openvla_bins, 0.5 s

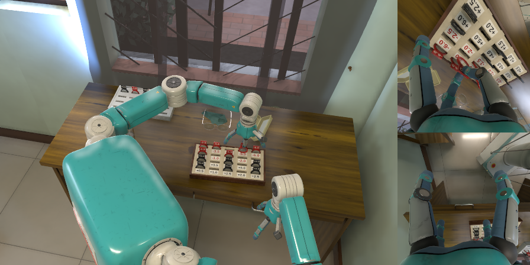R 236 289 1104, 0 67 75, -53 -63 56, 126, tips 0 -73 123, 72 0 123, 0 72 123, -72 0 123. L 183 46 1414, -1 67 75, -12 74 -66, 0, tips 0 5 123, 78 0 121, 0 -8 124, -75 0 122. Base. Camera 1197, 0 -67 -75

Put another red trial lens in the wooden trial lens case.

128 128 128 128 128 128 255 128 128 128 128 128 128 128 128 128 128 128 128 129 135 134 128 128 128 0 128 128 128 128 128 128 128 128 128 128 128 128 128 128 128
